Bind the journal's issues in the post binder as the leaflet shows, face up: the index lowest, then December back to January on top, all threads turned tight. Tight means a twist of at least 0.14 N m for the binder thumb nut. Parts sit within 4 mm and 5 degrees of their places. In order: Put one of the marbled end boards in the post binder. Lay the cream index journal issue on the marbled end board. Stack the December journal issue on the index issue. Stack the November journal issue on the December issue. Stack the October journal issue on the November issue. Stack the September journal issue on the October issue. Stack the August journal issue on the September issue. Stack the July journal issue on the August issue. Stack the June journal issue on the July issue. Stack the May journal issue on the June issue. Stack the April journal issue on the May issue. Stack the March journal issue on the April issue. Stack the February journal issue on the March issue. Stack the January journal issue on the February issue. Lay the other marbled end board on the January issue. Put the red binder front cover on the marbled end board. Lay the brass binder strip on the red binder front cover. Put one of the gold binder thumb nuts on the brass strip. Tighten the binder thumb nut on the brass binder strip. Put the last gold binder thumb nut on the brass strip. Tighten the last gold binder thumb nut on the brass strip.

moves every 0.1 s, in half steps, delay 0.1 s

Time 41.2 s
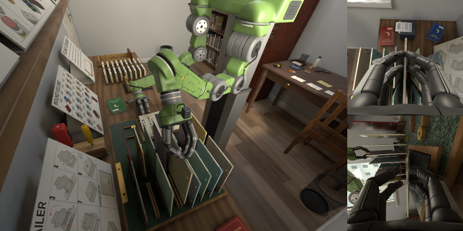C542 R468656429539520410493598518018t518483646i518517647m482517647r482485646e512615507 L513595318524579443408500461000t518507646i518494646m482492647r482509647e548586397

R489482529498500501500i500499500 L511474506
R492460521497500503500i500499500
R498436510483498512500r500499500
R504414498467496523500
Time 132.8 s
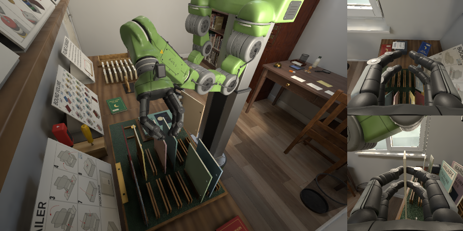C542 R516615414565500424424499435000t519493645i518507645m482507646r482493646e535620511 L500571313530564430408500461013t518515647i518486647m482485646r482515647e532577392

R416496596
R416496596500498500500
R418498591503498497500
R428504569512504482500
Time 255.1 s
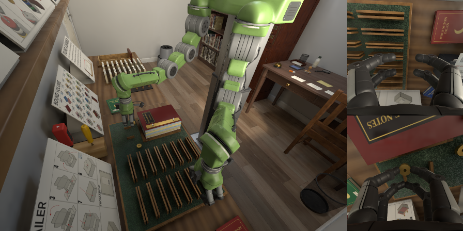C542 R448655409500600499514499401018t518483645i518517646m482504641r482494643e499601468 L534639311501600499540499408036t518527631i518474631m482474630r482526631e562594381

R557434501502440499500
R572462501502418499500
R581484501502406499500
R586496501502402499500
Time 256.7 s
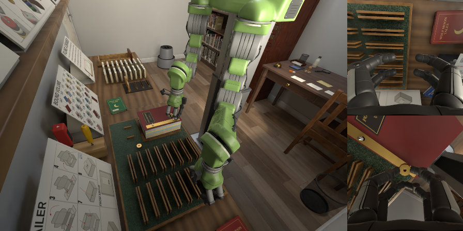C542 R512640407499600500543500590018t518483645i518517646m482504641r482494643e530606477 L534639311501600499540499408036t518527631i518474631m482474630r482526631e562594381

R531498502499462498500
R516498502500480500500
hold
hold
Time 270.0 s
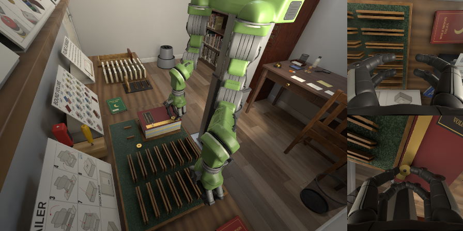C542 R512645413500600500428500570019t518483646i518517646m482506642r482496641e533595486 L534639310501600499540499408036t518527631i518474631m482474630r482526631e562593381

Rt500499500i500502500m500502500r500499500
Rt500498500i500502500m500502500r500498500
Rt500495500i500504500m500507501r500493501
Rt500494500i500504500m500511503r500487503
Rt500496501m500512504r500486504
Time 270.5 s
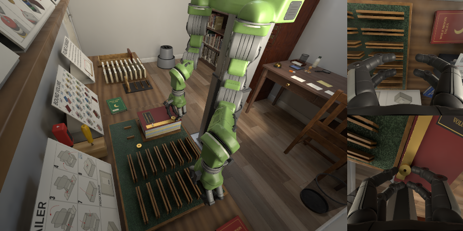C542 R512645413500600500428500570028t518478646i518522646m482512643r482490642e533595486 L534639310501600499540499408036t518527631i518474631m482474630r482526631e562593381

Rt501499501m500510503r500489504
R500498504500494500500r500493502
R498498505500470500500r500496501
R494500507500442500500m500502501
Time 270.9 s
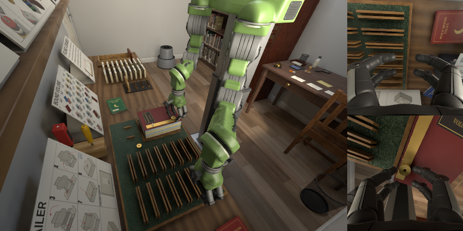C542 R512645413500600500426500567032t519475647i518524646m482523646r482478646e533595486 L534639310501600499540499408036t518527631i518474631m482474630r482526631e562593381

R489500509500414500500
R484498509500392500500
R483498505500382500500
R482498499500380500500
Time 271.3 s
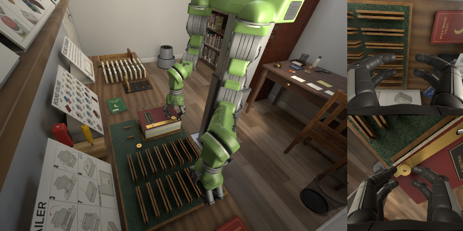C542 R509645414500600500400500507032t519476647i518524646m482524647r482476646e532598486 L534639310501600499540499408036t518527631i518474631m482474630r482526631e562593381

R483500496500380500500
R486500493500380500500
R489498490500380500500
R490498487500382500500
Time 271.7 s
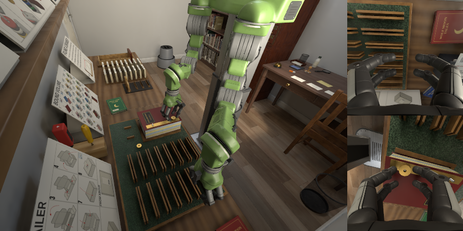C542 R506645413500600500430500428032t519476647i518524646m482524647r482476646e531601484 L534639310501600499540499408036t518527631i518474631m482474630r482526631e562593381

R494498487500382500500
R498498486500380500500
R502498484500380500500e496502480
R504500485500380500500e497498484
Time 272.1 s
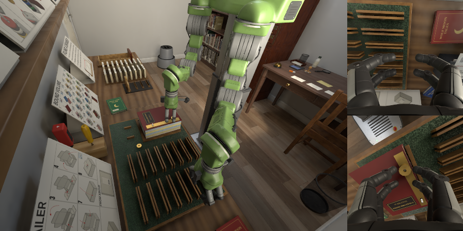C542 R505645409500600500509501400032t519476647i518524646m482524647r482476646e529604480 L534639310501600499540499408036t518527631i518474631m482474630r482526631e562593381

R510498487498380501500e501496487
R513498490500382500500e502500490
R516498493500382500500e503500492
R517500495500380500500e505500496
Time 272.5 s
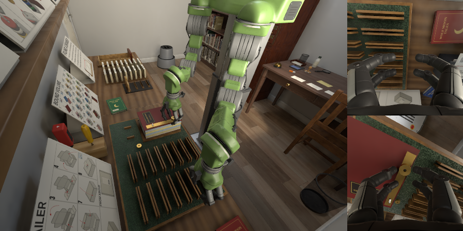C542 R506645406500600500582500442032t519476647i518524646m482524647r482476646e529604477 L534639310501600499540499408036t518527631i518474631m482474630r482526631e562593381

R519498498500380500500e506498499
R519498503500380500500e507500501
R518498507499380498500e507502506
R517498510499382498500e507504506
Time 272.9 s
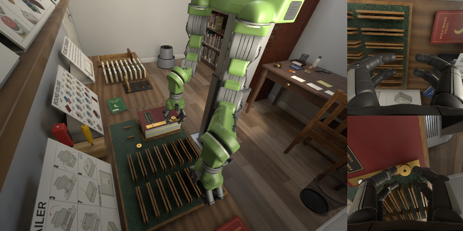C542 R511645405500600500594500535032t519476647i518524646m482524647r482476646e531604477 L534639310501600499540499408036t518527631i518474631m482474630r482526631e562593381

R515498513500382500500e507502510
R514500516500384500500e507502510
R511498515498400501500e506496513 Le499500498
R506500515500422500500e504500509
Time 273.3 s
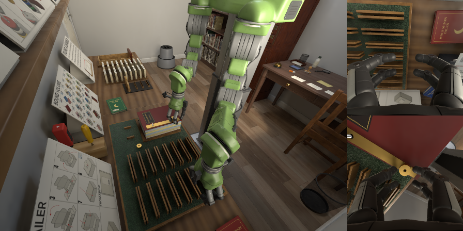C542 R513645408500600500546500589032t519476647i518524646m482524647r482476646e532604479 L534639310501600499540499408036t518527631i518474631m482474630r482526631e562592381

R504498509500454500500e501500502
hold
R501498502
hold
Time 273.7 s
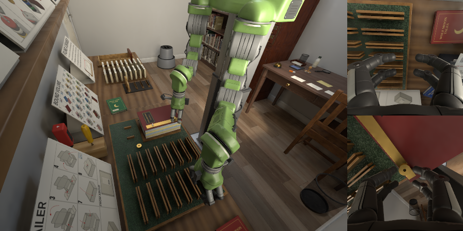C542 R513645409500600500520500598032t519476647i518524646m482524647r482476646e532604481 L534639310501600499540499408036t518527631i518474631m482474630r482526631e562593381

Rt500503500i500498501m500497500r500502501
Rt500509500i500493501m500494500r500508501
Rt500505500i500490500r500510500
Rt500505500i500494500m500494500r500506500
Rt500500499i500498500m500494500r500504500
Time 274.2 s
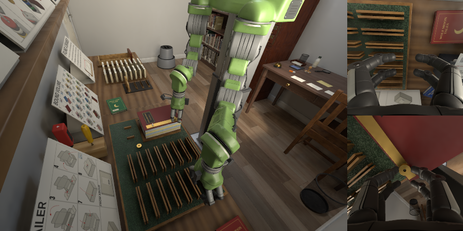C542 R513645409500600500520500598022t519481647i518518647m482519647r482483647e532604481 L534639310501600499540499408036t518527631i518474631m482474630r482526631e562593381

Rt500507498i500491497m500492497r500508497
Rt500517493i500477490m500480491r500521490
Rt500525488i500466481m500471483r500531482
R501498502500504500500t500525487i500465480m500475485r500526484
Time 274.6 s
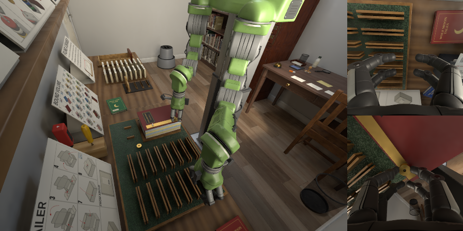C542 R513645409500600500520500598019t519482647i518517647m482507643r482495642e532604481 L534639310501600499540499408036t518527631i518474631m482474630r482526631e562593381

R499498498500528500500t500525489i500466482m500479489r500521488
R498498495500558500500t500524489i500467483m500480489r500519489
R494498492500588500500t500523490
R491498489498608501500i500468484m500481490
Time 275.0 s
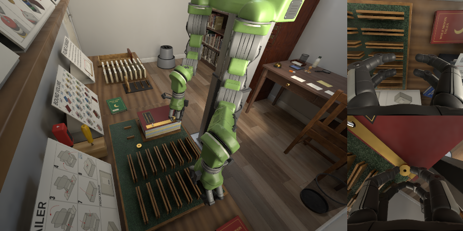C542 R513645408500600500546499589018t519483646i518517646m482506642r482496642e532603480 L534639310501600499540499408036t518527631i518474631m482474630r482526631e562593381

R487498490499618503500t500522490i500469484m500482490r500518490
R484498494500620500500t500521491i500469485m500483491r500517491
R484498498500620500500t500520491i500470485m500484491r500516491
R483498501500620500500i500471486m500485492r500515492
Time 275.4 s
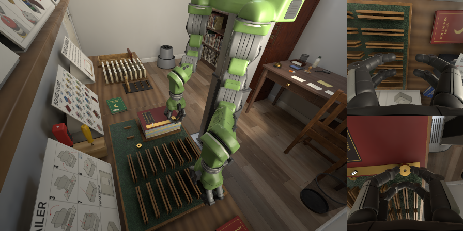C542 R510645405500600500597500524018t519483646i518517647m482506642r482496642e531598478 L534639310501600499540499408036t518527631i518474631m482474630r482526631e562593381

R483498505500620500500
R484498509500620500500t500519492i500472487m500486493
R486498513500620500500r500514493e497490508
R488498516500620500500e497502508
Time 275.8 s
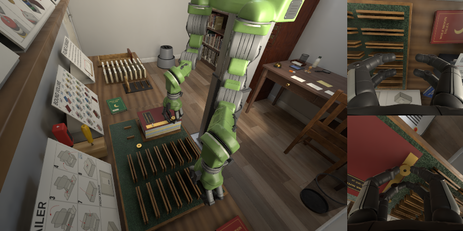C542 R506645406500600500581500441018t519483646i518517647m482506642r482496642e530593479 L534639310501600499540499408036t518527631i518474631m482474630r482526631e562593381

R491498519501620502500i500473487e499508512
R495498519501618502500t500518492m500487493e500508511
R499498522500620500500e501510513
R503498521500620500500t500518493i500474488m500487494r500513494e501514513 Le499500498
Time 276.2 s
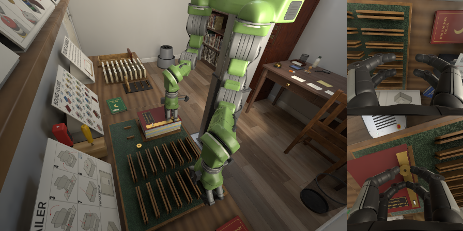C542 R504645409500600500508500400018t519483646i518517647m482507643r482496642e530594481 L534639310501600499540499408036t518527631i518474631m482474630r482526631e562593381

R507500521500620500500e504510514
R511498519500620500500e506508513 Le499496498
R514498516500620500500t500517493m500488494r500512494e505508511 Le499494498
R516500512500620500500t500516493i500476489m500489494r500511494e507506510
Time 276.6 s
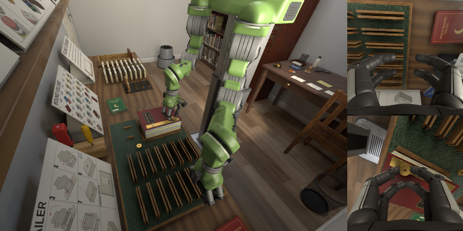C542 R506645413500600500429500430018t519483647i518517647m482507643r482496643e531596485 L534639310501600499540499408036t518527631i518474631m482474630r482526631e562593381

R517500510500620500500t500515494i500477490m500490495r500510495e507508506 Le499496498
R520500506500620500500i500478491m500491496r500509496 Le498508496
R521500502500620500500
R519498498500616500500t500514494i500478491r500508496
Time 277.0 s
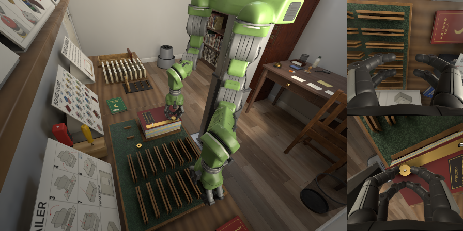C542 R509645414500600500400500509018t519483647i518517647m482507643r482496643e532597487 L534639311501600499540499408036t518527631i518474631m482474630r482526631e562593381

R514498498500600500500
R512500497500578500500i500479491m500492496
R506500499500546500500
hold
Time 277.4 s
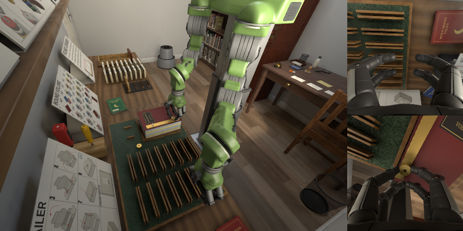C542 R512645413500600501427499568018t519483647i518517647m482507643r482496643e533592487 L534639310501600499540499408036t518527631i518474631m482474630r482526631e562593381

Ri500478491m500491496
hold
Rt500511496i500483494m500493497r500507497
Rt500504499i500494498m500498499r500502499
Rt500499500i500501500m500501500r500499500
Rt500499500i500501500m500501500r500499500
Rt500498500i500502500m500502500r500498500
Rt500498500i500502500m500502500r500498500
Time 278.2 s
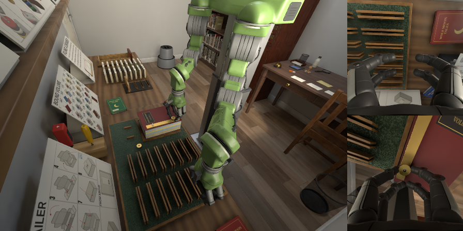C542 R512646413500600501429500570023t519480647i518519647m482509644r482494643e533592487 L534639310501600499540499408036t518527631i518474631m482474630r482526631e562593381

R501498502t500495500i500506500m500508501r500492501
Rt500494499m500512502r500486502
Rt500497499m500512502r500485502
Rr500489502
R502498504498496501500m500505501r500494501e499510498 Le499498498
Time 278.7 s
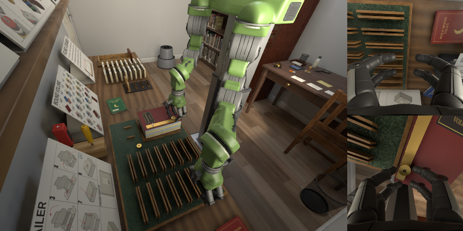C542 R512645413500600501429500570034t519475646i518524647m482519645r482482645e533592487 L534639310501600499540499408036t518527631i518474631m482474630r482526631e562593381

R498498505498472501500m500503501r500497501
R494500507500444500500r500498501
R488498507500416500500
R486500508500394500500
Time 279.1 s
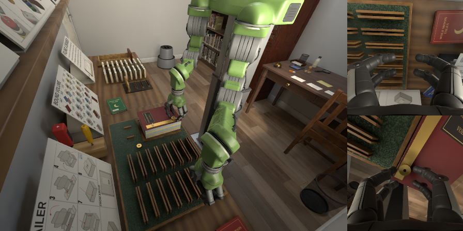C542 R511645413500600500416500555034t519475646i518525647m482524646r482476646e533594487 L534639310501600499540499408036t518527631i518474631m482474630r482526631e562593381

R485498505500386500500
R483498501500384500500
R484500498500384500500
R485500496500384500500
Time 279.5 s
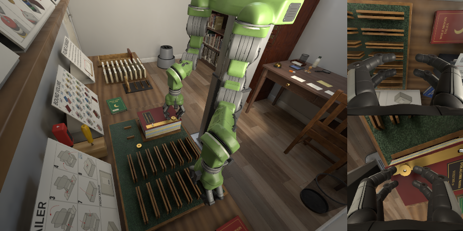C542 R508645414500600500402500479034t519475646i518525647m482524646r482476647e532597486 L534639310501600499540499408036t518527631i518474631m482474630r482526631e562593381

R488500492500384500500
R491498489500384500500
R494498485500384500500
R496498486500384500500
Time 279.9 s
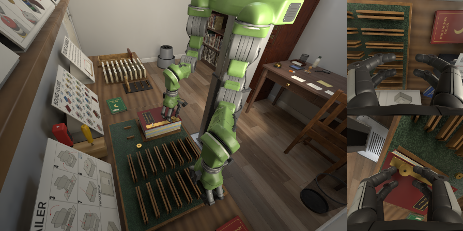C542 R505646412500600500451500413034t519475646i518525647m482524646r482476647e530600483 L534639310501600499540499408036t518527631i518474631m482474630r482526631e562593381

R500498485500382500500
R504498485500384500500
R508498488498384501500
R510500489498384501500
